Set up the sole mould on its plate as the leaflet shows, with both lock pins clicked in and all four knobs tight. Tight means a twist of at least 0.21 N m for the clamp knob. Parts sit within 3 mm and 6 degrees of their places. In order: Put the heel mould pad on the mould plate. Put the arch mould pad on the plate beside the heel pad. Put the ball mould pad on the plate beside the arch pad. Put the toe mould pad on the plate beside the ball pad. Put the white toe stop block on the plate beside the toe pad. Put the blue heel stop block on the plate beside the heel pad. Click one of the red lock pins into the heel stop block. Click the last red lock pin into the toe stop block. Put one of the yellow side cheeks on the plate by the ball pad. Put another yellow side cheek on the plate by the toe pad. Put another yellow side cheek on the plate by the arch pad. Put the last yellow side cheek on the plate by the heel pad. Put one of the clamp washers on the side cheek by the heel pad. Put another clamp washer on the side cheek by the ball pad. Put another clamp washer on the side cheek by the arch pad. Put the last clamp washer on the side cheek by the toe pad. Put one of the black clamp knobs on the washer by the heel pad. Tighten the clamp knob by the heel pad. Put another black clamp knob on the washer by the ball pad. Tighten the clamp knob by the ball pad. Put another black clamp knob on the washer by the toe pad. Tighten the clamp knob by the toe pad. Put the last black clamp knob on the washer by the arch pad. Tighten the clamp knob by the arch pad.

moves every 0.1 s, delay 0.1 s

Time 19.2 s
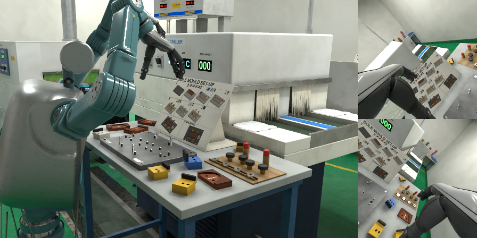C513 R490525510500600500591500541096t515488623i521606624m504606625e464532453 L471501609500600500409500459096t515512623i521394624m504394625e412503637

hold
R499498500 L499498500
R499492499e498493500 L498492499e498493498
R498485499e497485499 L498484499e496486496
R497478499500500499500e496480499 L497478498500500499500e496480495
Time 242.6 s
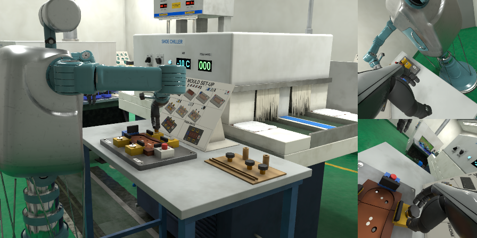C513 R478589604500600500466500594038t515520624i524574625m506574625e497531512 L393572656500600500459500591064t515493624i521413626m504414625e317527670

R500500501500454500500
R500500501500451500500
R500501500500446500500e489510545
R500500501500441500500
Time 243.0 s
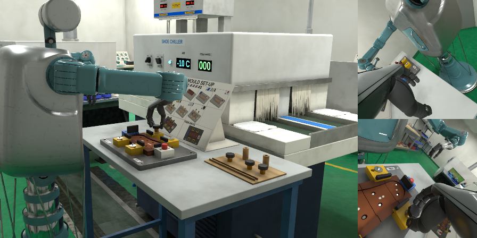C513 R479589604500600500413500549038t515520624i524574625m506574625e494536526 L393572656500600500459500591064t515493624i521413626m504414625e317527670

R499499501500439500500
R499500501500438499500e470495563
R499500501500438499500
R500500500499439498500t500502500i500497500m501497500
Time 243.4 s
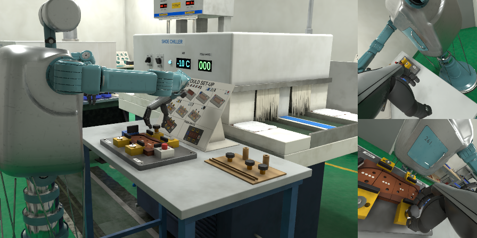C513 R478589605499600501407499463038t515520624i524574625m506574625e482535551 L393572656500600500459500591064t515493624i521413626m504414625e317527670

R499500500499439498500t500504500i500495500m501495500e466487540
R500499500499442498500e474481527
R501499500499460498500t500504500i500495500m500495500
R501500499499481499500i500495500m500495500
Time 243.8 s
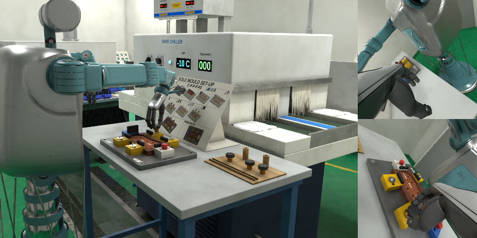C513 R478589605499600500459500409029t515524624i524569625m507569625e471530563 L393572656500600500459500591064t515493624i521413626m504414625e317527670

R501500500500496499500t500503501i500495500
R501500500500508499500t500501500i499499500m500499500
R501500500500529499500t501508498i499496498m499497498
R501501500500549500500t502516496i498492498m499493497
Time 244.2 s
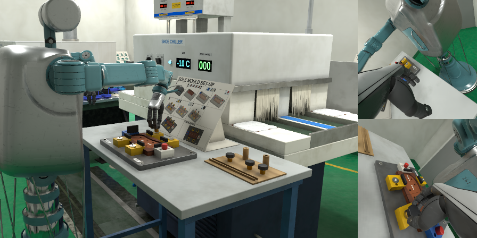C513 R478589605500600500447500415026t515525624i524567625m507567625e472531562 L393572656500600500459500591064t515493624i521413626m504414625e317527670

R502501500500559500500t502518495i499491497m499491496
R501500499500561500500t502518495i499490498m500491497
R501500499500561500500t503517495i499489497m500490497e538503444
R501500499501561501500
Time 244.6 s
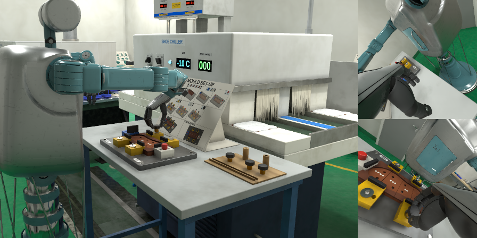C513 R478589605501600500401501486023t514528624i524566625m506566625e486533545 L393572656500600500459500591064t515493624i521413626m504414625e317527670

R501500499501562500500e529497437
R501500499501561500500
R501500499501557501500e514487449
R500500499501552501500
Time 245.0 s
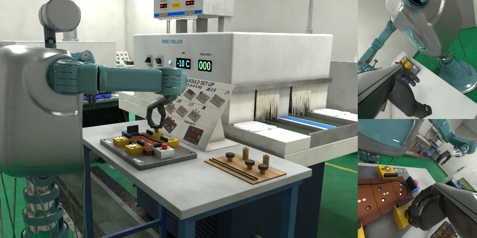C513 R478589605501600499425501567023t514527624i525566625m506565625e496530522 L393572656500600500459500591064t515493624i521413626m504414625e317527670

R500500499501546500500
R500500499501539500500
R500500498500534500500
R499501498500533500500e499484496
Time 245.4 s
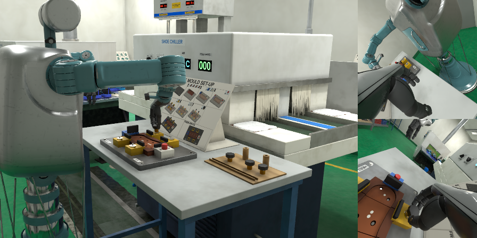C513 R478589605500600499476501597023t514528624i525566625m506565625e497521514 L393572656500600500459500591064t515493624i521413626m504414625e317527670

R498501498500535500500e501506495
R498501499500538500500e502528498
R499501499500541500500e501535504
R499501499500548500500t505517495
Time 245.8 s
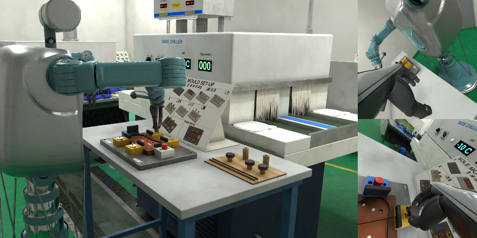C513 R478589605499600500530501595023t514528624i525566625m506565625e497528514 L393572656500600500459500591064t515493624i521413626m504414625e317527670

R499501500500556499500t504515496i498491498m500492497
R499500500500560499500t501506499i499496499m500497499
R499500500500559499500t499500500i500501500m500501500e485509552
R499500500499541499500t499499500m500502500
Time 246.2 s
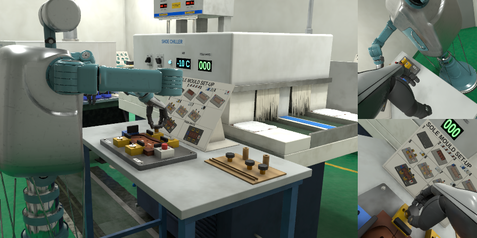C513 R478589605499600501591500542024t514526624i525566625m506566625e493534530 L393572656500600500459500591064t515493624i521413626m504414625e317527670

R499500500499518499500t500499500i500502500m500502500
Rt501498500i500503500m500502500
Rt501496500i500505500m500505500
Rt501494500i500506500m500506500
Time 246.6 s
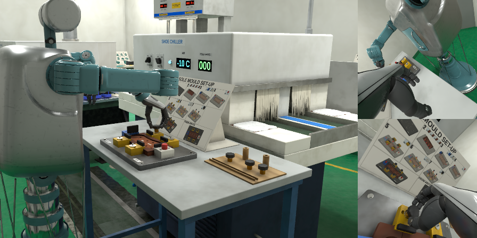C513 R478589604500600500596500527030t514524624i525570625m506569625e491534535 L393572656500600500459500591064t515493624i521413626m504414625e317527670

Rt501496500
Ri499502500
R500500500500488500500
R500500500500466500500
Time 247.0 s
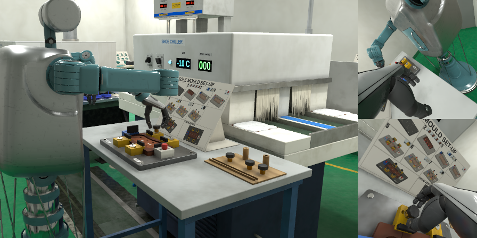C513 R478589605500600500594500533038t514520624i524574625m506574625e492534533 L393572656500600500459500591064t515493624i521413626m504414625e317527670

R501500499500450500500e513491457
R500500499500444500500
R500500499500445501500
R500500499500449501500e504487471
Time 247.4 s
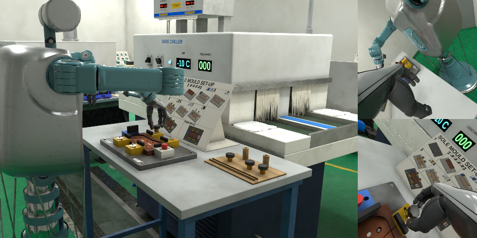C513 R478589604500600499546501589038t514520624i524574625m506574625e497531516 L393572656500600500459500591064t515493624i521413626m504414625e317527670

R501500500500453501500
R501499501501458501500
R501499501501461501500
R502500500501462500500
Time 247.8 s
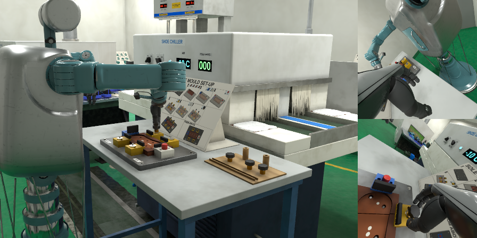C513 R478589604500600499484501599038t514520624i524574625m506574625e497527512 L393572656500600500459500591064t515493624i521413626m504414625e317527670

R501500501501461500500
R500500501501459500500e497527517
R499500501500456500500
R500501500500450500500
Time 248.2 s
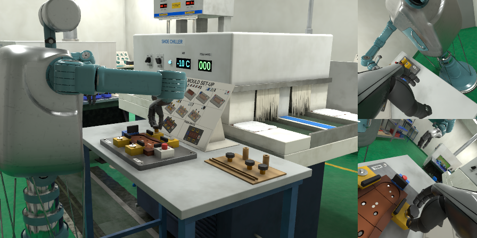C513 R478589604500600500432500573038t514520624i524574625m506574625e496536518 L393572656500600500459500591064t515493624i521413626m504414625e317527670

R500500501500445500500
R499500501500443500500
R499500501500443499500t501504500i500496500m500495500e477490559
R500500500500443498500t501505500i500495500
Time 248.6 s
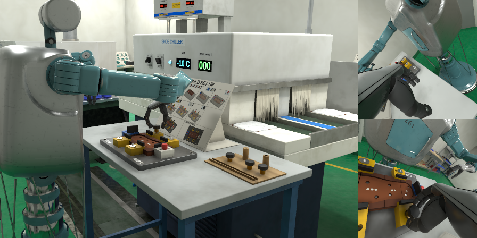C513 R478589605499600501400499501037t515521624i524573625m506573625e488537540 L393572656500600500459500591064t515493624i521413626m504414625e317527670

R501499500499451498500i500495500m500495500
R500499500499469499500t500504500i500495500m500495500
R501500500499487498500t500503500i500495500m500495500
R501500500499499498500t500502500i500499500m500499500
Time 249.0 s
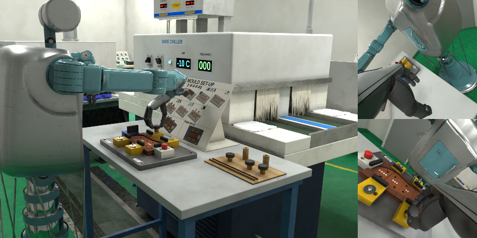C513 R478589605499600501411499454027t515525624i524567626m506566625e480535553 L393572656500600500459500591064t515493624i521413626m504414625e317527670

R501500500499511499500t500509498i499497499m500497498
R501501500500529499500t501516496i499494498m500494497e518501474
R501501499500543499500t502518495i499492498m499493497
R501500499500549500500t502518495i499490497m499491497
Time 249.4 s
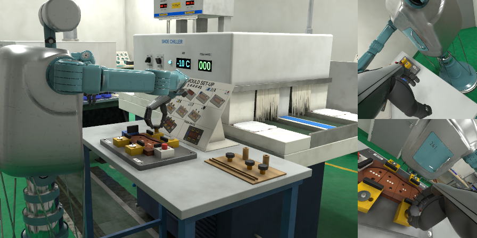C513 R478589605501600500401501489024t514527624i524566625m506566625e486536544 L393572656500600500459500591064t515493624i521413626m504414625e317527670

R501500499500550501500e523503448
R501500499500550500500
R501500499500550500500t503518495
R501500499501550500500e511491456
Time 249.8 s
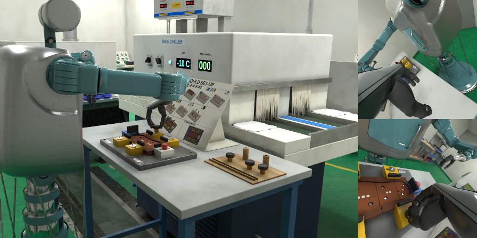C513 R478589605501600499418501557023t514528624i524566625m506565625e495536524 L393572656500600500459500591064t515493624i521413626m504414625e317527670

R500500499501548500500
R500500499501544500500
R500500499501540501500
R500500500501527501500e501485492
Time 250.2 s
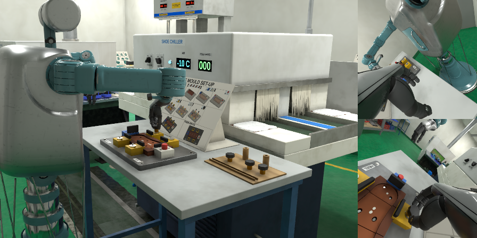C513 R478589605500600500469500595023t513528624i524566625m506566625e497530512 L393572656500600500459500591064t515493624i521413626m504414625e317527670

R500500500501512500500t506517495
hold
hold
R500500500499513500500
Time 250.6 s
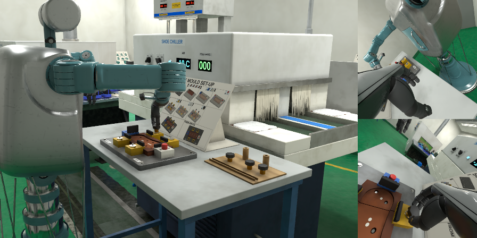C513 R478589605500600501479499598023t513528624i524566625m506566625e497528512 L393572656500600500459500591064t515493624i521413626m504414625e317527670

R500500499499526500500t508527490i497486496m500486495
R500500499500531500500t508533486i497482494m500483493
R500500500500532500500t509535485i497481493m499482492
R500500500500532500500
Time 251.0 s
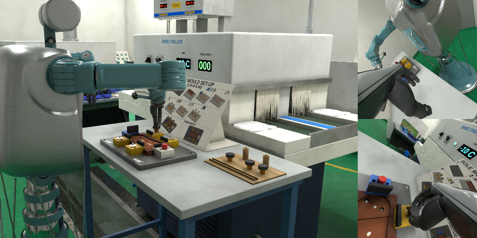C513 R478589604500600500519500598022t512529623i524565625m507566625e497527513 L393572656500600500459500591064t515493624i521413626m504414625e317527670

R500500500500533500500m499481492
R500500500500533500500t512534485
R500500499500533500500e497503522
R500500499500532500500
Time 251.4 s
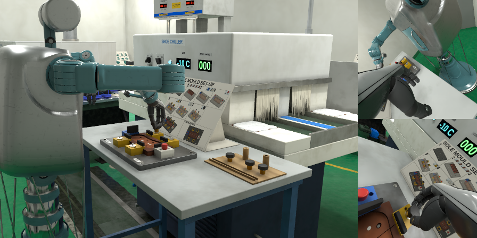C513 R478589605500600500561500579021t509529623i525564625m508566625e496530520 L393572656500600500459500591064t515493624i521413626m504414625e317527670

R500500499500530500500t516534485m497480491
R501500499500520500500
R501500499499509500500t519535485m497479491
Rt520535485
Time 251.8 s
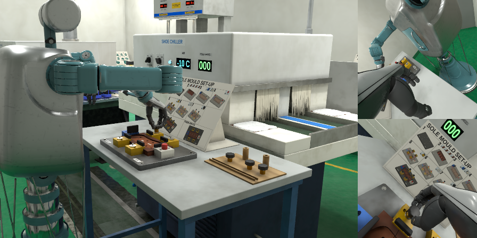C513 R478589605500600501580499559020t507529623i525563624m507566625e494531526 L393572656500600500459500591064t515493624i521413626m504414625e317527670

hold
Rt515527491i496487496m498485494
Rt506509498i498496499m499495498
Rt500499500i500501500m500501500
Rt500499500i500501500
R500500499t501498500i500502500m501502500
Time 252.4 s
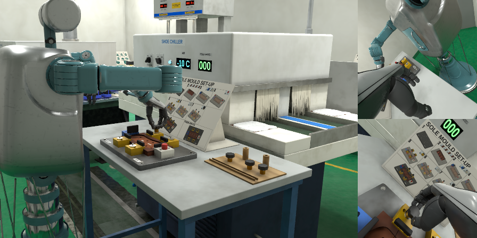C513 R478589605500600500581500559024t506527623i526565625m507567625e494531527 L393572656500600500459500591064t515493624i521413626m504414625e317527670

Rt501498500i500502500m500502500
Rt502493500i500505500m500506500
Rt505490501i500512500m500510500
Rt506492501i498511500m500507500
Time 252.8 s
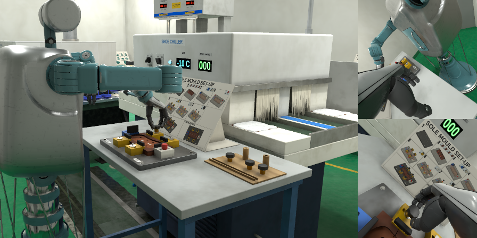C513 R478589604500600500581500558035t508522623i526571625m507573625e494531527 L393572656500600500459500591064t515493624i521413626m504414625e317527670

Rt506495501i498506500
Ri498500500m499500500
hold
R501499499t501500500i500499500
R505494495t501500500
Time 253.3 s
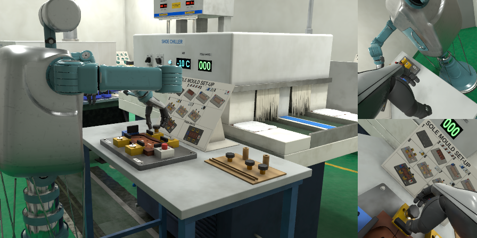C513 R478589604500600500581500558045t514517624i524576625m506576625e494531527 L393572656500600500459500591064t515493624i521413626m504414625e317527670

R511489490500499500500
R522490480500498500500e506490470
R531494471500496500500e507492456
R537498465500494500500e505495447
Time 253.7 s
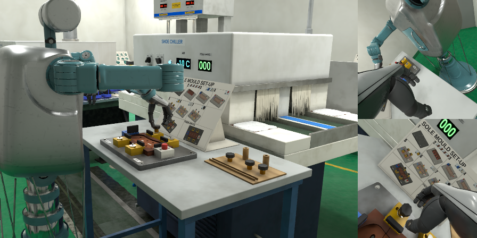C513 R485585599500600500580500560044t515517624i524576625m506576625e497528515 L393572656500600500459500591064t515493624i521413626m504414625e317527670

R540499463500493500500e501498444
R540499463500493500500e497498445
R540500463500493500500e493498450
R540501463500492500500
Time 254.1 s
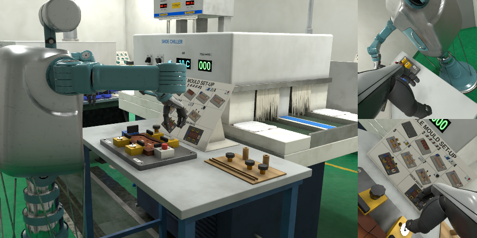C513 R502585583500600500574500568044t515517624i524576625m506576625e496527492 L393572656500600500459500591064t515493624i521413626m504414625e317527670

R540500463500492500500
R541500463500493500500
R541500463500493500500
R540500463500492500500
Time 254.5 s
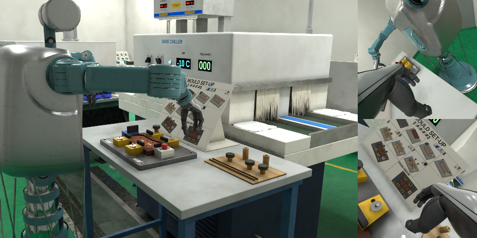C513 R519585568500600500566500576044t515517624i524576625m506576625e492527476 L393572656500600500459500591064t515493624i521413626m504414625e317527670

R540500462500492500500
R541500462500493500500
R541500463499493500500e495499491
R540500463499492499500e498499496
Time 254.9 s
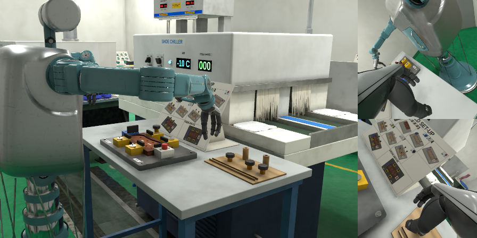C513 R537585552499600500557500582044t515517624i524576625m506576625e489527470 L393572656500600500459500591064t515493624i521413626m504414625e317527670

R540500463500492499500e500502500
R540501463500492500500
R539502464500493500500
R536507468500495499500
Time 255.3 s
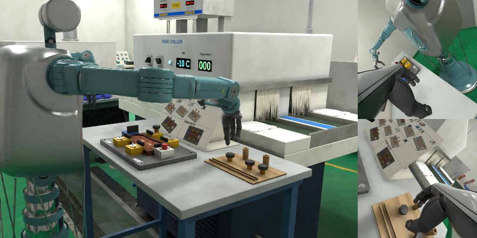C513 R554585537499600500547500588044t515517624i524576625m506576625e490529472 L393571656500600500459500591064t515493624i521413626m504414625e317527670

R530511473499497499500
R518514483499498499500
R508515493
R502510498
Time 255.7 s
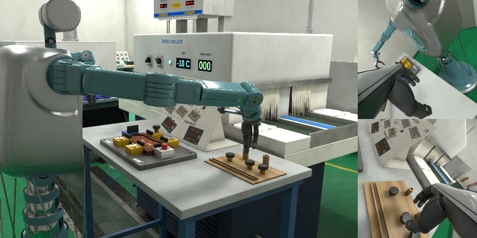C513 R564590528500600500543500590044t515517624i524576625m506576625e492533478 L393572656500600500459500591064t515493624i521413626m504414625e317527670

R501504499
hold
R500500500
hold
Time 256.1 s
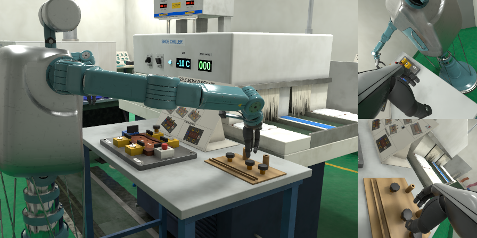C513 R565592527500600500543500590044t515517624i524576625m506576625e492534478 L393572656500600500459500591064t515493624i521413626m504414625e317527670

R500503500
R501507500
R501511500
R500514500
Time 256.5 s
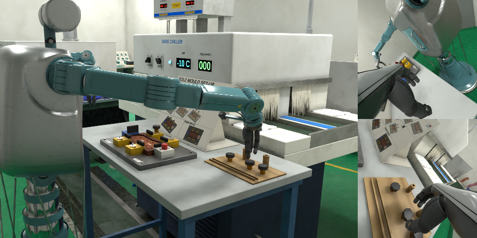C513 R565594528500600500543500590044t515517624i524576625m506576625e492535479 L393572656500600500459500591064t515493624i521413626m504414625e317527670

R500515500
R500513500t500503500i500498500m500497500
R500509500t500509500i500492500m500491500
R500506501t500512500i500489500m500488500
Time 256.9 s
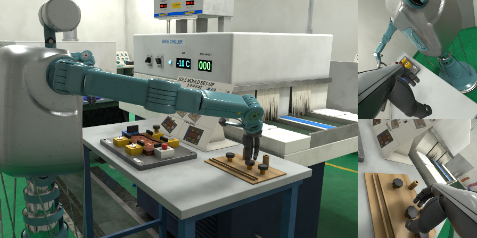C513 R565599527500600500544500590042t515518624i524576625m506575625e492537480 L393572656500600500459500591064t515493624i521413626m504414625e317527670

Rt500502499i500499500m500499499
Rt501508498i499497499m500496498
Rt501515496i499494498m500494497
Rt502520495i499490498m500490497
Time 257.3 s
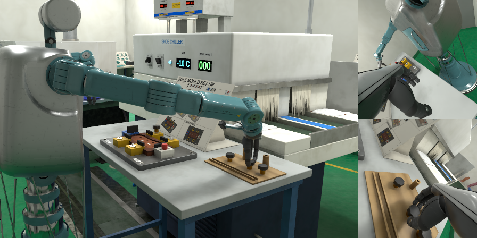C513 R565601528500600500543500590027t515526623i524569625m506568624e492538480 L393572656500600500459500591064t515493624i521413626m504414625e317527670

hold
hold
R500490499i499491498
R500478500e500486495
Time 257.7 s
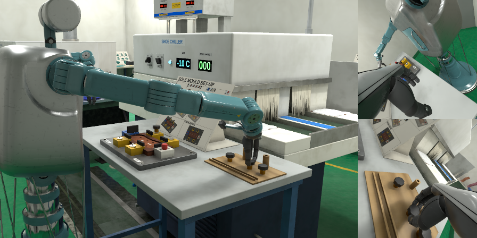C513 R565600528500600500543500590023t515529624i524568625m506567624e492537479 L393572656500600500459500591064t515493624i521413626m504414625e317527670

R498464502500499500500
R495457504500495500500
R485464511500484501500
R476477519500472501500
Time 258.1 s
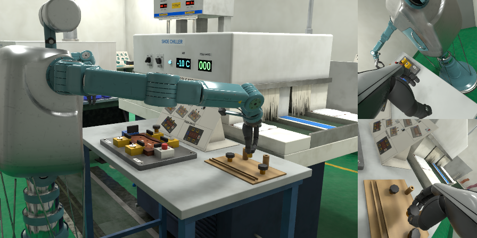C513 R563585529501600500538500592023t515528624i524567625m506567624e492530477 L393572656500600500459500591064t515493624i521413626m504414625e317527670

R473488522500465500500
R473495521500462500500
R473499521500462501500
R474500521500462501500e508499531
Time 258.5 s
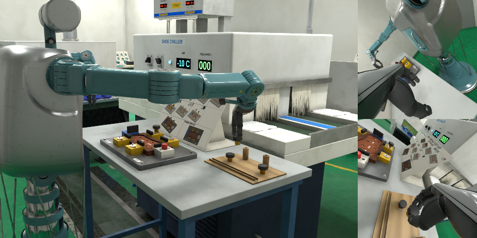C513 R552580537501600500489500599023t515528624i524567625m506567624e495531485 L393572656500600500459500591064t515493624i521413626m504414625e317527670

R474500521500462500500e507498531
R474500521500462500500e505499532
R473501521500462501500e504500534
R474501521499463501500e503499534
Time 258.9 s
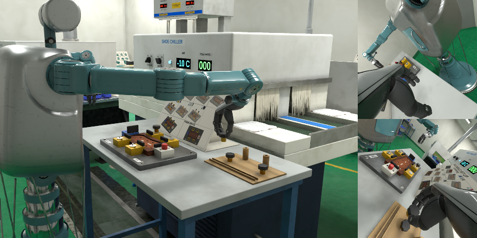C513 R541580546501600500438500578023t515528624i524567625m506567624e497530498 L393572656500600500459500591064t515493624i521413626m504414625e317527670

R474500520499463500500e502499531
R474500520500463500500e501499530
R474500520500463501500
R474500520499463500500
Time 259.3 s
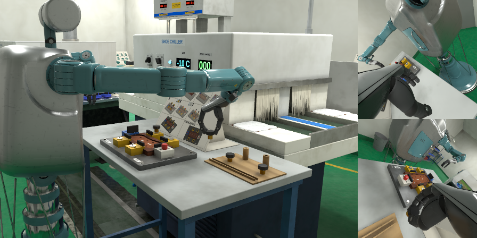C513 R530581554500600500406500534023t515528624i524567625m506567624e497530511 L393572656500600500459500591064t515493624i521413626m504414625e317527670

R474500521500462500500
R474500520500462500500
R473500520500463500500e497494521
R474500520500463500500e497488523
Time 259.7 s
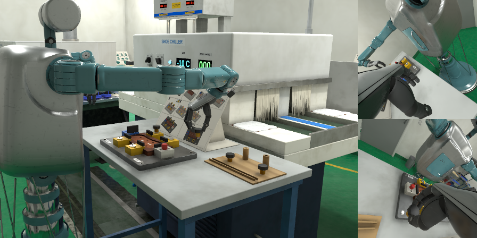C513 R518581562500600500402500479023t515528624i524567625m506567624e496529520 L393572656500600500459500591064t515493624i521413626m504414625e317527670

R474499520499463500500e495486523
R474500521499463500500e493488521
R473500521500463501500e493489522
R472501521500465501500e492487522
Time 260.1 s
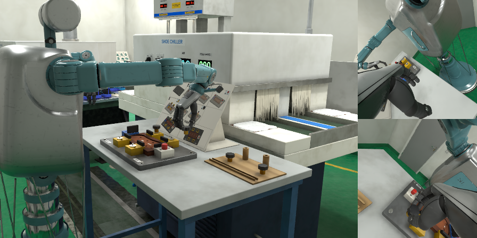C513 R507581571500600500428500431023t515528624i524567625m506567624e493523530 L393572656500600500459500591064t515493624i521413626m504414625e317527670

R473502521500473500500e492488521
R475504519500483500500e493494519
R484506513500492500500
R492507506
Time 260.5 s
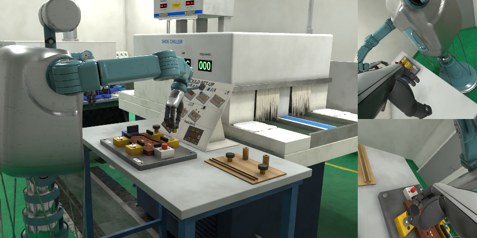C513 R496582579500600500456500410023t515528624i524567625m506567624e490520537 L393572656500600500459500591064t515493624i521413626m504414625e317527670

R497507502
R499505501
R500503501
R500501500
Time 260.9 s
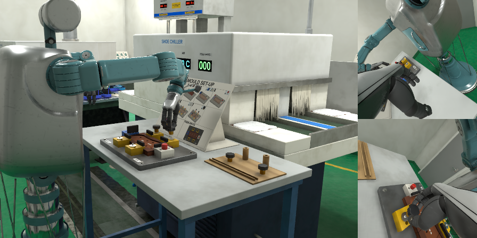C513 R495584580500600500456500410023t515528624i524567625m506567624e490522538 L393572656500600500459500591064t515493624i521413626m504414625e317527670

hold
hold
hold
R500502501
R500505502
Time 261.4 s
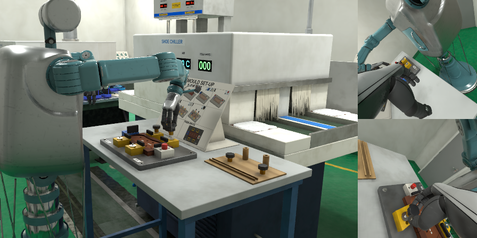C513 R495585580500600500456500410023t515528624i524567625m506567624e490522538 L393572656500600500459500591064t515493624i521413626m504414625e317527670

R500506502
R500505501
R500504500
R500504499
